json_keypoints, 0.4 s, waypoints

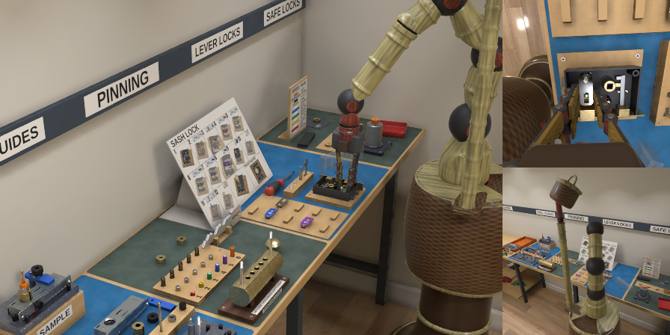R 362 187 52, 1 1 -100, 100 1 1, 23. Base. Camera -405 2231 1137, 43 -79 -43, -88 -48 0
{"arm": {"points": [361.3, 186.4, 171.5, 340.5, 186.7, 51.4, 383.8, 187.2, 51.7]}, "base": [0.0, 0.0, 0.000]}

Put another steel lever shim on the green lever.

{"arm": {"points": [361.7, 186.1, 171.0, 333.5, 186.2, 50.8, 391.7, 186.9, 51.2]}, "base": [0.0, -0.1, 0.000]}
